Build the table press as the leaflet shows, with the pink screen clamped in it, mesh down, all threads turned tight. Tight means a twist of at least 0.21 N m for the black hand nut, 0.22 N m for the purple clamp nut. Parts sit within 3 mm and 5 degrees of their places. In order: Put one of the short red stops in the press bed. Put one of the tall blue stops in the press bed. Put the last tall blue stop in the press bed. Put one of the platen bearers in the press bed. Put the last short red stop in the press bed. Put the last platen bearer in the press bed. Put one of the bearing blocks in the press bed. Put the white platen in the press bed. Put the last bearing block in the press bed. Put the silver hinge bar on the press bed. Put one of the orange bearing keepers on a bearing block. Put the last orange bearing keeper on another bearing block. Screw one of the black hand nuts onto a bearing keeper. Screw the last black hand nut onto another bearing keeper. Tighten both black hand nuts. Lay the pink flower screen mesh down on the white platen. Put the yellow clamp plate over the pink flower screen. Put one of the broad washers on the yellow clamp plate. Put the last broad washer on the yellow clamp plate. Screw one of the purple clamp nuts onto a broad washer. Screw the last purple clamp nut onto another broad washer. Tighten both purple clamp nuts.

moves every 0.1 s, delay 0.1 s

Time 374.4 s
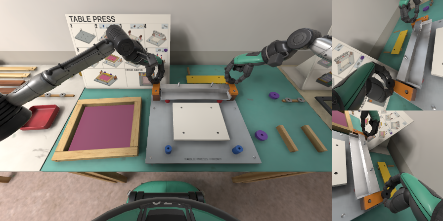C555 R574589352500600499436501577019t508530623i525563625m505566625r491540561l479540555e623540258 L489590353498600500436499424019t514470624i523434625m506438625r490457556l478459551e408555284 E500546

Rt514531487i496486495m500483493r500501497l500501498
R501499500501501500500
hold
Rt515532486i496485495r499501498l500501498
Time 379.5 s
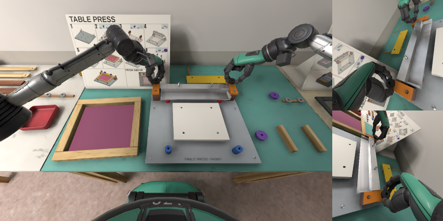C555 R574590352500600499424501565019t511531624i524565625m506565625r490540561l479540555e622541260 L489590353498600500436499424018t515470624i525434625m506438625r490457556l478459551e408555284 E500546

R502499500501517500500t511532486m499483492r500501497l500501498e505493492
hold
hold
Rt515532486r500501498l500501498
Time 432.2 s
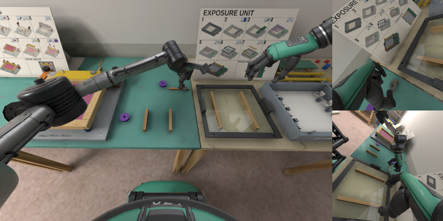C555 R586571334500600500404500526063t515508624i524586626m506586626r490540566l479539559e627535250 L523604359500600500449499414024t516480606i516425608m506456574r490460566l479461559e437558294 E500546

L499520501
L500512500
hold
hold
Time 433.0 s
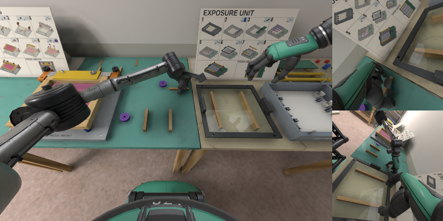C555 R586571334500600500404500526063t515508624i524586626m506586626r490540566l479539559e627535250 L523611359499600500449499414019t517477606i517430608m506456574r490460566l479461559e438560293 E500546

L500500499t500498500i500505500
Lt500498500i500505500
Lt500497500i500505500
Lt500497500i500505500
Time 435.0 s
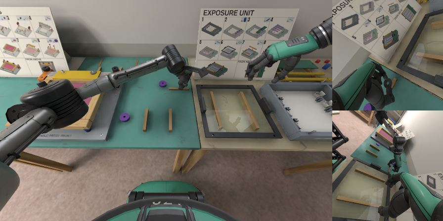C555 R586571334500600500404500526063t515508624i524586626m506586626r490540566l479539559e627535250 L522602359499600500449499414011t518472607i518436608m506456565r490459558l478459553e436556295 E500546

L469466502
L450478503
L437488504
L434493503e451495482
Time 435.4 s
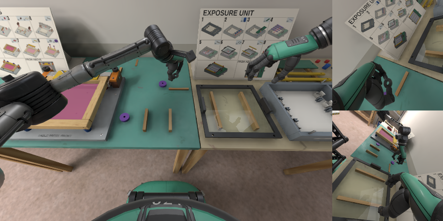C555 R586571334500600500404500526063t515508624i524586626m506586626r490540566l479539559e627535250 L504591360499600500450500414011t518472607i518436608m506456565r490459558l478459553e421553292 E500546

L433495503e453494479
L433495504e456494476
L433496504e461494475
L433495504
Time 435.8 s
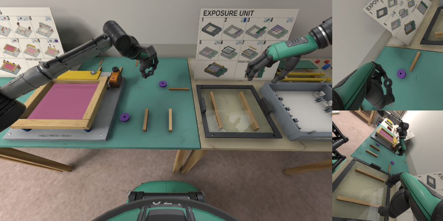C555 R586572334500600500404500526063t515508624i524586626m506586626r490540566l479539559e627535250 L476589362499600500449500414011t518472607i518436608m506456565r490459558l478459553e403550282 E500546

L433495503
L433495503
L433495504
L433495504500500501500
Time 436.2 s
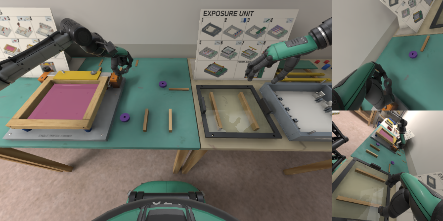C555 R586572334500600500404500526063t515508624i524586626m506586626r490540566l479539559e627535250 L448587363500600500449500414011t518472607i518436608m506456565r490459558l478459553e391548271 E500546

L433495504
L434495504e486490483
L434495504
L433495504
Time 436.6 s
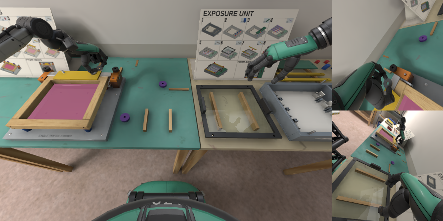C555 R586572334500600500404500526063t515508624i524586626m506586626r490540566l479539559e627535250 L420585364499600500449499414011t517472607i518437607m506456565r490459558l478459553e385545264 E500546

L433495504t500497497i500504499r500499499
L434495504
L437495504
L443498503
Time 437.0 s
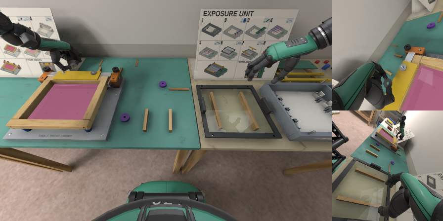C555 R586572334500600500404500526063t515508624i524586626m506586626r490540566l479539559e627535250 L392583366500600500449500414010t517472607i518436608m506456565r490458557l478459552e385544264 E500546

L461506502500499501500
L479515501
L492512501
L498504500
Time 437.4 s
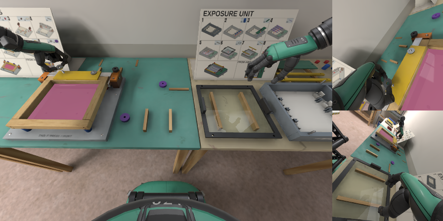C555 R586572334500600500404500526063t515508624i524586626m506586626r490540566l479539559e627535250 L381587366499600500450499414010t518472607i518436608m506456565r490458557l478459552e386544266 E500546

hold
hold
L500500500
hold
hold
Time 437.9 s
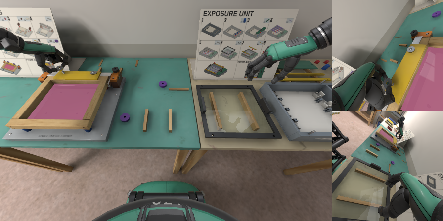C555 R586572334500600500404500526063t515508624i524586626m506586626r490540566l479539559e627535250 L381588366499600500450499413010t518472607i518436608m506456565r490458557l478459552e386544266 E500546

hold
L500501500492500498500
L500503501483500495500
L501504503482500495500
L502505502486500496500
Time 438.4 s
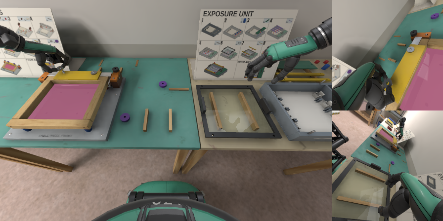C555 R586572334500600500404500526063t515508624i524586626m506586626r490540566l479539559e627535251 L381588366504599485450489414010t518472607i518436608m506456565r490458557l478459552e396541279 E500546

L503505499492500498500
L503505497496501500500
L499505497
hold
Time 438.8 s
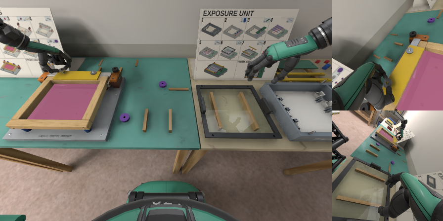C555 R586572334500600500404500526063t515508624i524586626m506586626r490540566l479539559e626535250 L382590365506597475449482416010t518471606i518436608m506456565r490458557l478459552e406536287 E500546

hold
hold
hold
hold
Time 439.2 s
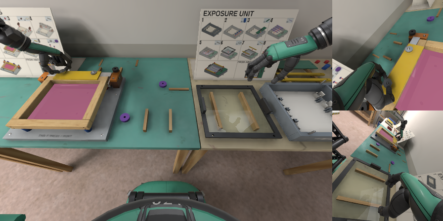C555 R586572334500600500404500526063t515508624i524586626m506586626r490540566l479539559e627535250 L382591365506597475449481416010t518471606i518436608m506456565r490458557l478459552e406536287 E500546

L501500500
L501503500500500499500
L501506499e497505498
Le496505497
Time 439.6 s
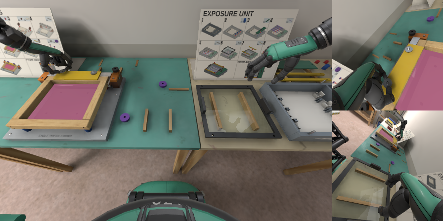C555 R586572334500600500404500526063t515508624i524586626m506586626r490540566l479539559e627535250 L382592365507597475449482416010t518471606i518436608m506456565r490458557l478459552e406536287 E500546

hold
hold
Lt500498499i501503500
Lt500499499i500501500
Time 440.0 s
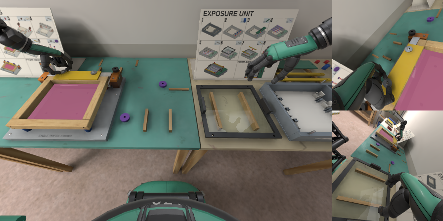C555 R586572334500600500404500526063t515508624i524586626m506586626r490540566l479539559e627535250 L382592365507597475449482416010t517472607i518436607m506456565r490458557l478459552e405537287 E500546

Lt500501500i500499500
Lt500502500
Lt500502500i500498500
Lt500503500i500497501
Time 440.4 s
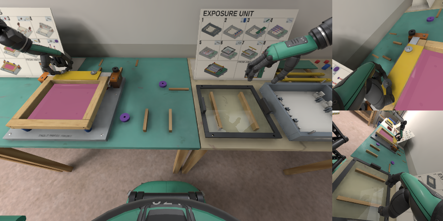C555 R586572334500600500404500526063t515508624i524586626m506586626r490540566l479539559e627535250 L382592365507597475449482416012t517473607i518436606m506456565r490458557l478459552e405537287 E500546

L499501499500500500500t500505500i499492501m500500502r500501501l500500501
Li498491502m500501505r500501502l500500503
Li498491502m500500506r500502506l500501503
Li498493502m500500506l500500503
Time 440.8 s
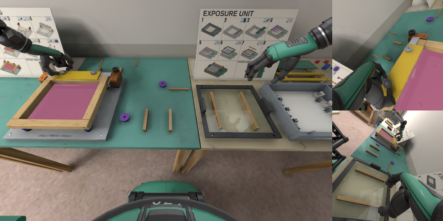C555 R586572334500600500404500526063t515508624i524586626m506586626r490540566l479539559e627535251 L382592365507597475449483416019t517478607i517430606m506457568r490459559l478459554e405537287 E500546

Li499494502m500500504l500500503
Li499494502m500500503r500499503l500500502
Li500501500m500500502r500500502l500500502
Li500503499r500500502
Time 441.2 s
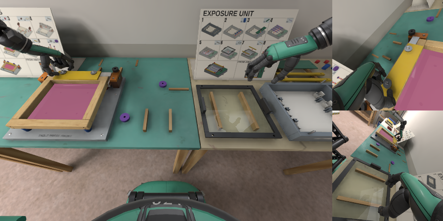C555 R586572334500600500404500526063t515508624i524586626m506586626r490540566l479539559e627535250 L382593365507597475449482416023t517478607i516424608m506457573r490460564l478460557e405537286 E500546

L500497500i501504499l501500501
L500488501r500500501l501501502
L500478501l501501501
L500475500
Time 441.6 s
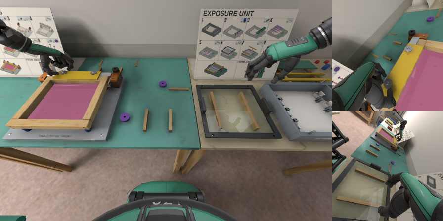C555 R586572334500600500404500526063t515508624i524586626m506586626r490540566l479539559e627535250 L382590365507597475449482416021t517478607i517427607m506456574r490460566l479460559e406535287 E500546

L499478499
L499487499
L500495500
hold
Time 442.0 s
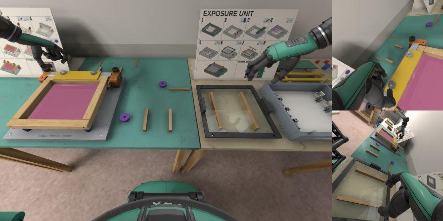C555 R586572334500600500404500526063t515508624i524586626m506586626r490540566l479539559e627535250 L382582365507597475449482416021t517478607i517428607m506456574r490460566l479461559e405532287 E500546

hold
hold
Lt500502503i500497506m500500504
Lt501510513i501486515m499498521
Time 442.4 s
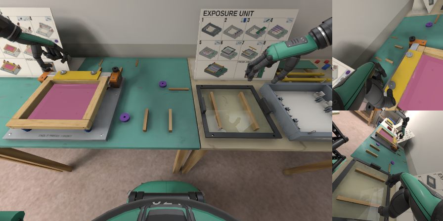C555 R586572334500600500404500526063t515508624i524586626m506586626r490540566l479539559e627535250 L382582365507597475449482416022t517479607i517427609m506457575r490460566l479461559e405532287 E500546

Lt500522517i501474516m498477542
Lt499529512i504472509m500445545
Lt499524504i505485503m501446529
Lt498513499i505495500m502463510
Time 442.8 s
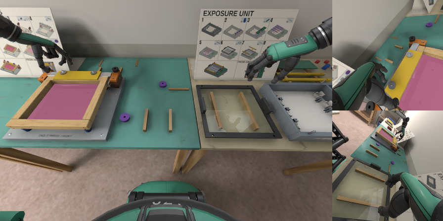C555 R586572334500600500404500526063t515508624i524586626m506586626r490540566l479539559e627535250 L382582365507597475449482416088t517507624i520396624m505412625r490460566l479461559e405532287 E500546

Lt498505499i504498500m501482500
hold
hold
hold
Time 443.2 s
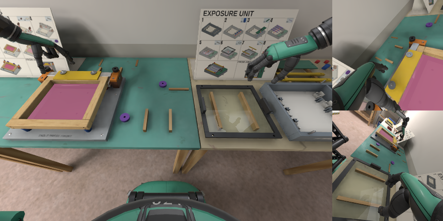C555 R586572334500600500404500526063t515508624i524586626m506586626r490540566l479539559e627535250 L382582365507597475449482416096t515512623i524394624m506394625r490460566l479461559e405532287 E500546

hold
L505499498t500493501i500505501m500502500
L510496494501501500500t500487501i500510501m500508500
L512495489t500484501i500514501m500512500
L512495489502501499500t500486500i500512500m500512500
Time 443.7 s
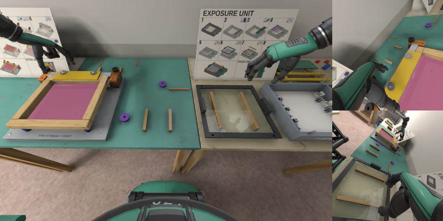C555 R586572334500600500404500526063t515508624i524586626m506586626r490540566l479539559e627535250 L384582364506597476448482416087t515503624i524402626m506399625r490460566l479461559e396539279 E500546

L516496488502502499500t500489500i500511500m500512500
L526498483503503499500i500509500m500512500
L535499476503503500500t500496500i500504500m500505500
L542499470504504500500i500503500m500505500
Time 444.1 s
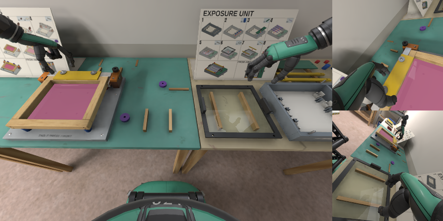C555 R586572334500600500404500526063t515508624i524586626m506586626r490540566l479539559e627535250 L393581358506598479445485417060t515490624i524416626m506414625r490460566l479461559e386543266 E500546

L549499465504505499500t500496500i500501500m500501500
L554500462504505499500t500499500
L557500462505506500500m500502500
L557500462505506500500
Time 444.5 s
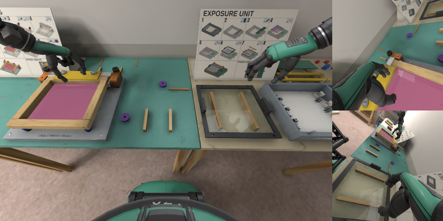C555 R586572334500600500404500526063t515508624i524586626m506586626r490540566l479539559e627535250 L413581344503599485440490420055t515487624i524417626m506416625r490460566l479461559e378543251 E500546

L556500462505506499500t500501500
L555499462505505499500
L555499462505505500500
L554502463504506501500
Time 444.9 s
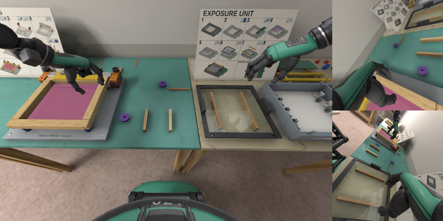C555 R586572334500600500404500526063t515508624i524586626m506586626r490540566l479539559e627535250 L437580329502600493434496425056t515488624i524417626m506418625r490460566l479461559e376539243 E500546

L551508465504506500500
L542517471504504500500
L527529481502503500500
L513535491
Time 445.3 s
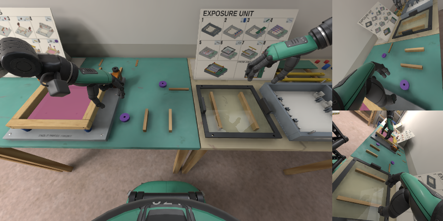C555 R586572334500600500404500526063t515508624i524586626m506586626r490540566l479539559e626535250 L456586316500600499429499429056t515488624i524417626m506418625r490460566l479461559e376542244 E500546

L504533497
L501524500
L500512500
L500503500501500500500
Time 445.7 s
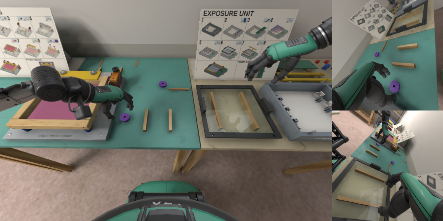C555 R586572334500600500404500526063t515508624i524586626m506586626r490540566l479539559e627535250 L458598315500600499428499430056t515488624i524417626m506418625r490460566l479461559e377545244 E500546

hold
hold
hold
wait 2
L499509501
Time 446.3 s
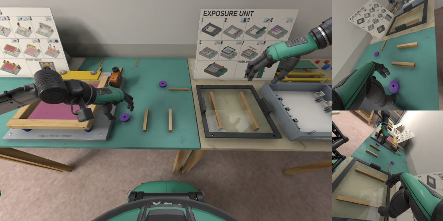C555 R586572334500600500404500526063t515508624i524586626m506586626r490540566l479539559e627535250 L458598315500600499428499430056t515488624i524417626m506418625r490460566l479461559e376545244 E500546

L499519502500499500500
L499523502
L499519501
L500511500
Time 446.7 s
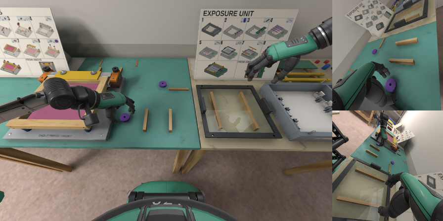C555 R586572334500600500404500526063t515508624i524586626m506586626r490540566l479539559e627535250 L458606315500600499429499430056t515488624i524417626m506418625r490460566l479461559e377547244 E500546

L500504500500500501500
hold
hold
Lt500497500i500503500m500503500
Lt500492500i500508500m500508500
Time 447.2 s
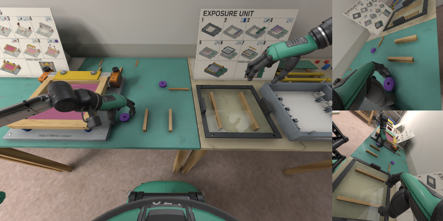C555 R586572334500600500404500526063t515508624i524586626m506586626r490540566l479539559e627535250 L457607316499600499429498430055t515488624i524418626m506418625r490460566l479461559e377548244 E500546

Lt500488500i500512500m500512500
Lt500489500i500512500m500512500
Lt500498500i500502500m500502500
Lt501487497i499506498m500506497r500500498l500500499
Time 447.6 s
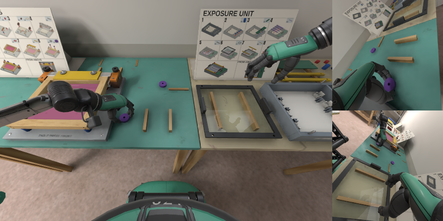C555 R586572334500600500404500526063t515508624i524586626m506586626r490540566l479539559e627535250 L458607316499600499429499430034t515479624i524429626m506429626r490460566l479461559e377548244 E500546

Lt502474492i498511496m500511495r500500497l500500497
Lt503468489i498516495m499515494
Lt503470490r500500497
Lt504469490i498517496m499516495r500500497l501499498
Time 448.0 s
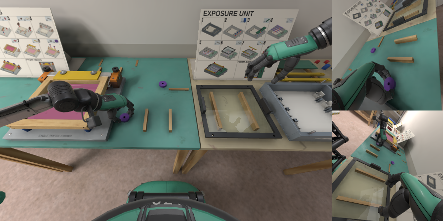C555 R586572334500600500404500526063t515508624i524586626m506586626r490540566l479539559e627535250 L457607316499600499429498430030t514475623i524430625m505431624r490460563l479461557e377548244 E500546

Ll501499498
Lt504471490m501513496r500500497l501499498
Lt503474491i498515496m501512496l500500498
Lt502478493i498513497m501510497r500500497l500500498
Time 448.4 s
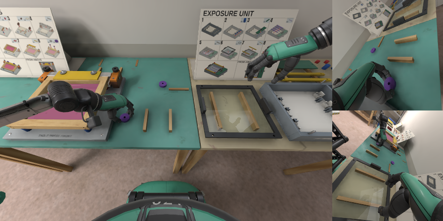C555 R586572334500600500404500526063t515508624i524586626m506586626r490540566l479539559e627535250 L457607316499600499429498430030t515475624i524430625m506431625r491460560l479460554e377548244 E500546

Lt502480494i498512497m500509497l500500498
Lt502482495i498511497r499499498l500499498
Lt501483496m500508498
Lt501484496i498510498
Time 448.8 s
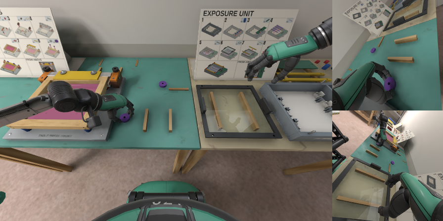C555 R586572334500600500404500526063t515508624i524586626m506586626r490540566l479539559e627535250 L457607316499600499429498430030t515476624i524430625m505431625r490459557l479459552e377548244 E500546

Lm501507498r500498499l500499499
hold
L500498500
L501486502
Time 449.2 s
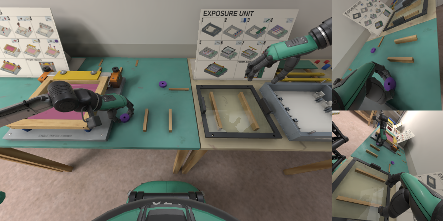C555 R586572334500600500404500526063t515508624i524586626m506586626r490540566l479539559e627535250 L458607316499600499429498430031t514476624i524430625m506431625r490458556l478458551e377548244 E500546

L503473506
L508465519e506501519
L514463532t502482495m500508497
L517463541500499500500
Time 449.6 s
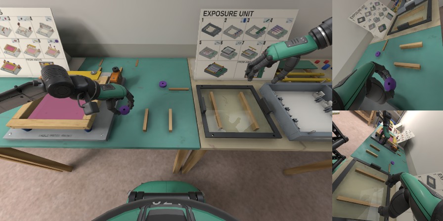C555 R586572334500600500404500526063t515508624i524586626m506586626r490540566l479539559e627535251 L461594323499600499429499430031t514476624i524430625m506431625r490458556l478458551e380549252 E500546

L518465543
L517467540
L516471535t502481495i499511497m500509497
L512477527
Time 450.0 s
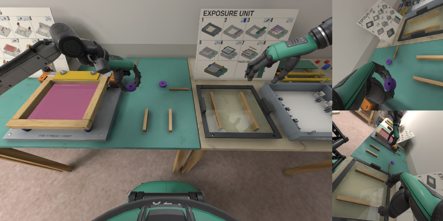C555 R586572334500600500404500526063t515508624i524586626m506586626r490540566l479539559e627535250 L468581340499600499430498429030t514476624i524430625m506431625r490458556l478458551e390552269 E500546

L509483519
L504491510
L501497504
hold
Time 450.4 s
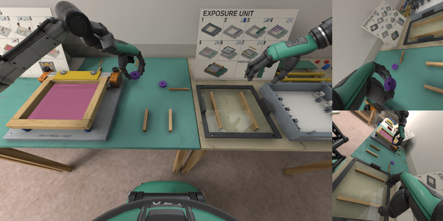C555 R586572334500600500404500526063t515508624i524586626m506586626r490540566l479539559e627535250 L470576345499600499430498429030t514476624i524430625m506431625r490458556l478458551e394552274 E500546

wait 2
Lt503480495
B501502500
B502509500
B504520500
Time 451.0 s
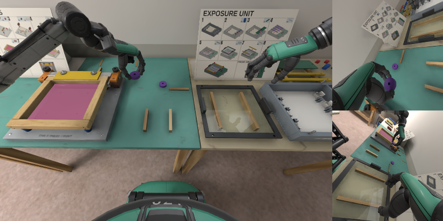C555 R586572334500600500404500526063t515508624i524586626m506586626r490540566l479539559e626535251 L470576345499600499430498429030t515476624i524430625m506431625r490458556l478458551e393552274 E500546

L497500500 B507530500
B509540500
B511548500
B513555499
